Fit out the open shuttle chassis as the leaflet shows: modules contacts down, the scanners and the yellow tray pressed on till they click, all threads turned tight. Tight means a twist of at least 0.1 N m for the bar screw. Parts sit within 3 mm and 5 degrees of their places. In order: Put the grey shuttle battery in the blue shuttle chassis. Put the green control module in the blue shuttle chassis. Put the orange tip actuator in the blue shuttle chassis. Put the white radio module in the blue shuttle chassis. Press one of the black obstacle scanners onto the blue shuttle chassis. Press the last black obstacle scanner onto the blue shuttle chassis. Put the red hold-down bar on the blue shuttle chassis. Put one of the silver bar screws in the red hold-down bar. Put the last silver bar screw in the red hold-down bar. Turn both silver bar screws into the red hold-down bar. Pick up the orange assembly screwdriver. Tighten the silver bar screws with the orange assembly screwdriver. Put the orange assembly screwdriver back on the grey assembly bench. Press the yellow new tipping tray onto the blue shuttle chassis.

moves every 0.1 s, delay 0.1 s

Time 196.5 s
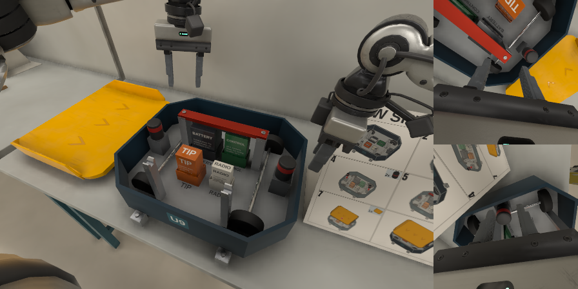C544 R553577311491600499449495414039e612529259 L482558362490599491403488477052e431511323 E520545

R532512457498499504500 L506477495496465503500
R531514457499498503500 L507477494495465502500e511483497
R531516457499498503500 L507478494495465502500e510482496
R530517458498498504500 L507477495495466501500
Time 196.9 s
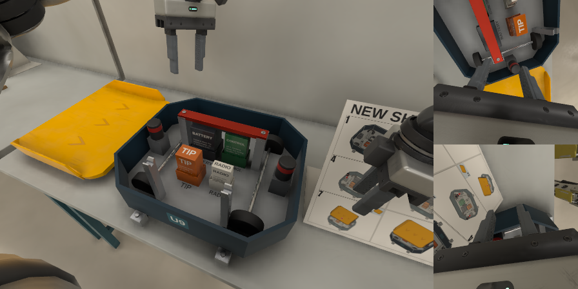C544 R567583292486599498452492413039e624533235 L485548360495598479429482432052e436505322 E520545

R530518458498498504500 L508478495495466500500
R530520459499498503500 L508478495495465499500
R530521459499498503500 L508477495495465499500
R529522460499498503500 L509477496495465498500
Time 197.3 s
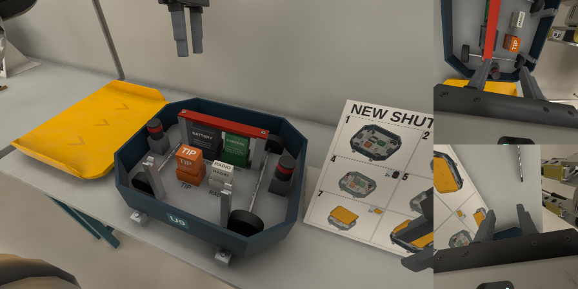C544 R580591273480598496455488412039e627534209 L488537357508596472473475407052e436502321 E520545

R528522461499498503500 L509477497495466497500
R526522464499498503500 L508478497495466497500e488490493
R523520469499498503500 L509478498496466497500e487488491
R517514477 L509479498497467496500
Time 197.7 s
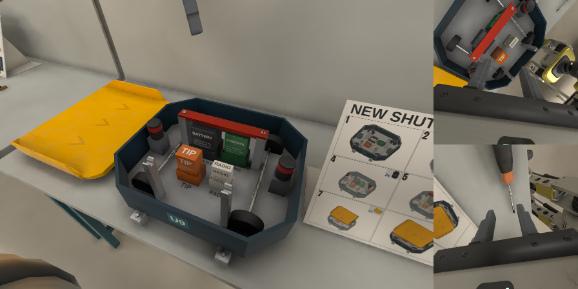C544 R592601257475597494458484411039e623531190 L492527356526593474522468408052e432497318 E520545

R510508486 L507481499498471496500
R504504494 L504486500499479497500
R502501499500500500500 L503492500499487498500
L502496500499494499500
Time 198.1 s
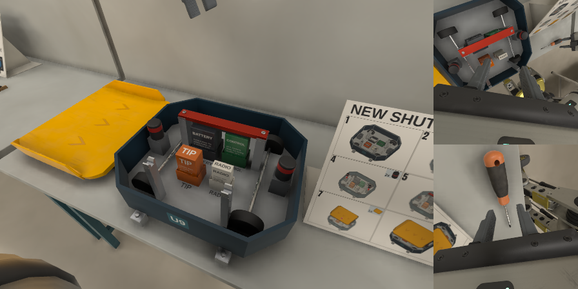C544 R596604251475597494459484410039e622530187 L495520356539591484553464424052e427495315 E520545

L501499500
L500500500500500500500
hold
L500500500
hold
R499505500
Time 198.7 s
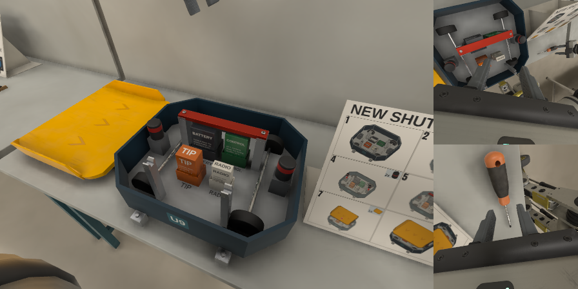C544 R596604251474596494459483410039e622530187 L495519355540591485556463426052e426495315 E520545

R498512500
R497521499499500501500
R495529499
R494528499
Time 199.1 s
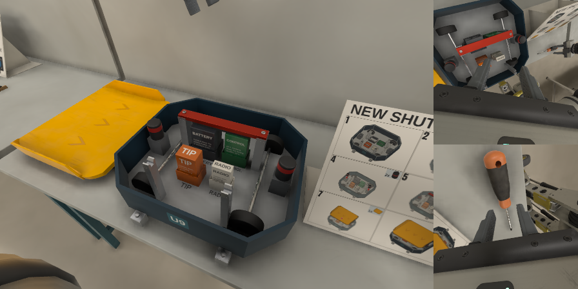C544 R595611251474596493459482410039e623532190 L495519355540591485556463426052e427495315 E520545

R495520499
R497511499
hold
R500501500
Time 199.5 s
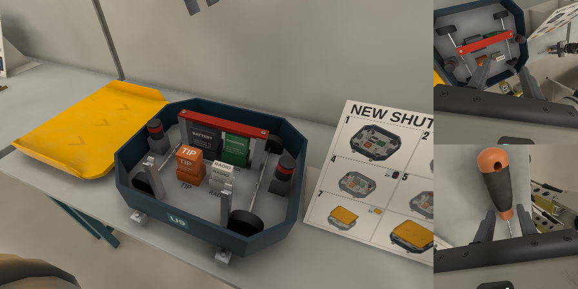C544 R593619251473596493459482410039e624533192 L495519355540591485556463426052e427495315 E520545

hold
hold
R500500500500500500471
hold
hold
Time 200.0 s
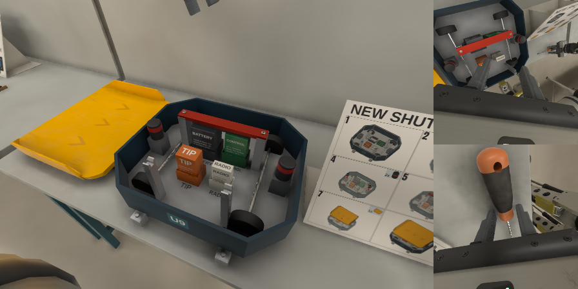C544 R593619251474596493459482410027e624533192 L495519355540591485556463426052e427495315 E520545

hold
R500495500
R500488500
R496480504500496499500 L500500500
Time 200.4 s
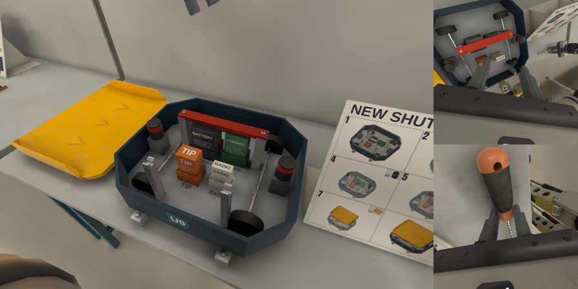C544 R593617251474596493459482410027e623533191 L495519355540591485556463426052e426495315 E520545

R490472511500489497500
R484469519500480495500
R478470526500473493500
R475470530501470492500e507508555
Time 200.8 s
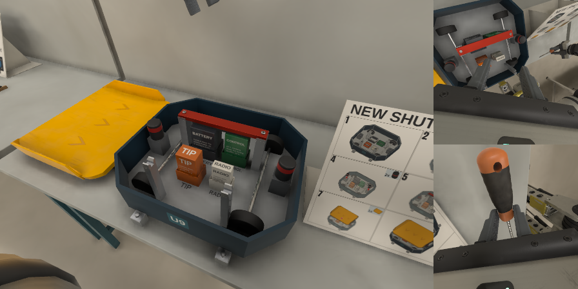C544 R587604259484598487484485402027e626535202 L495519356540591485556463426052e427495315 E520545

R474470531502469492500e503503560
R474471532502468492500e498500563
R473472533503468493500e491497564
R472473534504469494500e487494559
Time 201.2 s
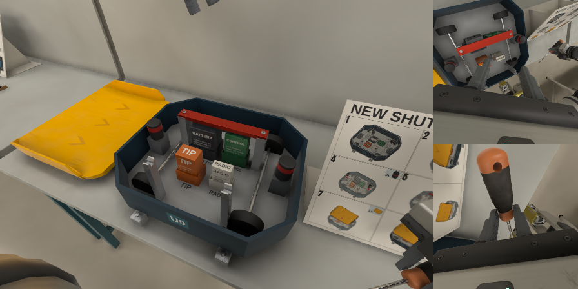C544 R575590273503599487531487406027e625535229 L495519356540591485556463426052e427495315 E520545

R472474534504469495500e482491555
R471474535504468496500e479487551
R470475536504468496500e477485546
R470476536504469497500e474475540
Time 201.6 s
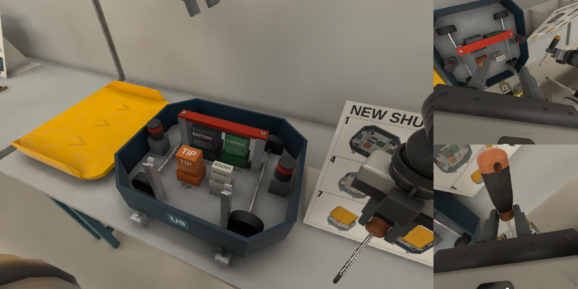C544 R564581287513599496567488427027e619532247 L495520356540591485556463426052e426495315 E520545

R470476536504469497500e472472535
R469477536504468497500
R468477537505468497500
R468478539507469496500
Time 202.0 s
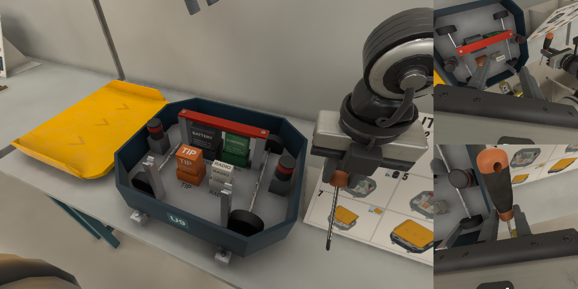C544 R549569305517598511595486471027e604520267 L495519356540591485556463426052e427495315 E520545

R468479539509470495500
R467480540512470495500
R466481541516470496500
R465481541518471497500
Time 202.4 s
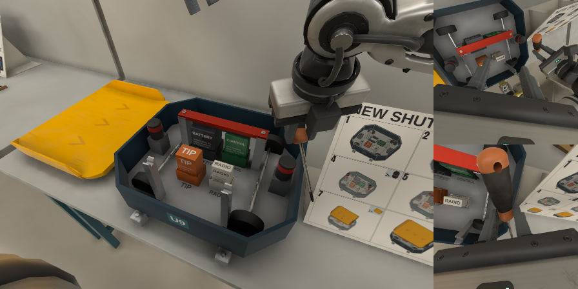C544 R536561320516594531598480509027e594516274 L495519356540591485556463426052e427495315 E520545

R465482540520473499500
R466483539522476502500
R467484538523478505500
R467485535522480507500
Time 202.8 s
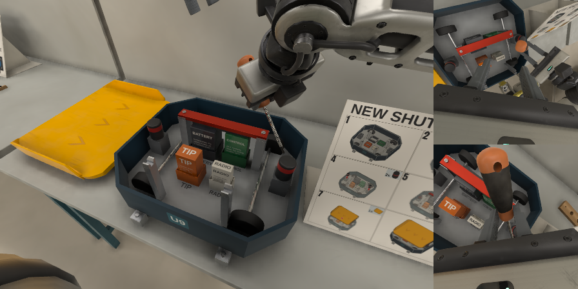C544 R519552340495576565586471541027e588516278 L495519356540591485556463426052e427495315 E520545

R469486532520482509500
R475488526517485509500e502513501
R483492517511490507500
R492496509506495505500
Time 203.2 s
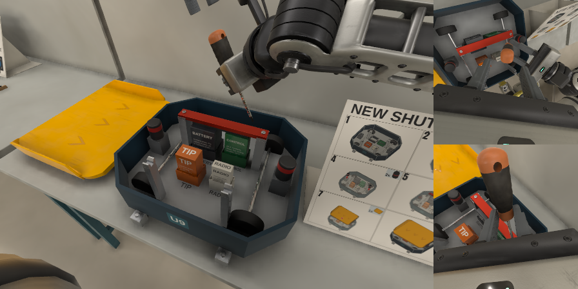C544 R507547351473557577579468552027e588521279 L495519356540591485556463426052e427495315 E520545

R497499503
hold
hold
L503507499
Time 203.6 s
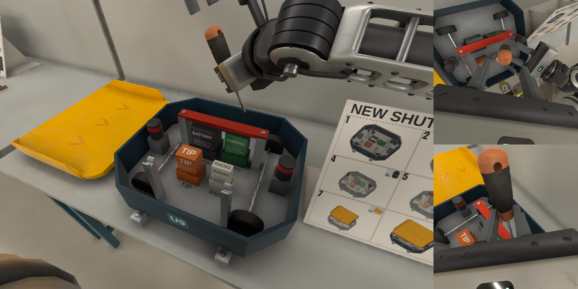C544 R506546352470555578579469552027e588522279 L495519356540591485556463426052e427495315 E520545

L506515498
L509522498
L511525497
L511525496
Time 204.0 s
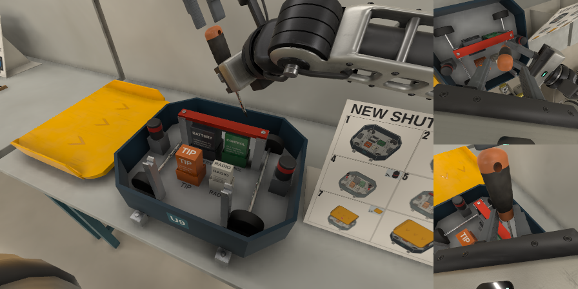C544 R507547352470555578579469552027e588522279 L498527355540591485556463425052e426497316 E520545

L509522497
L507517497
L506513498e499501500
L503507499
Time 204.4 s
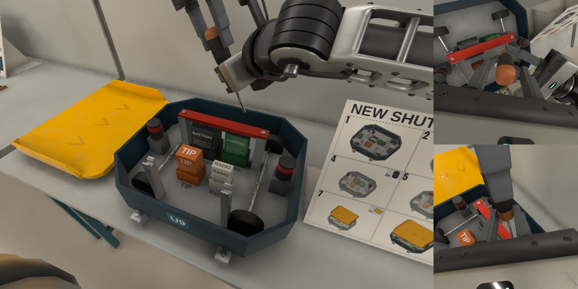C544 R507547352470555578579469552027e588522279 L502536353540591485556463426052e425500317 E520545

hold
hold
L500499500500499500460
L500500500500499500460
L500500500500500500460
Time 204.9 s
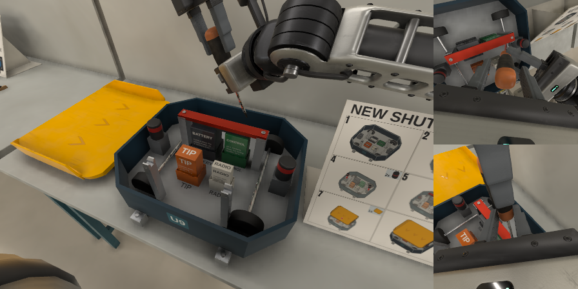C544 R507547352470555578579469552027e588522279 L503537353540591485556463426051e425500317 E520545

L500500500500501500490
L500500500500500500490
L500500500500500500490
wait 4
R500500500500500500515
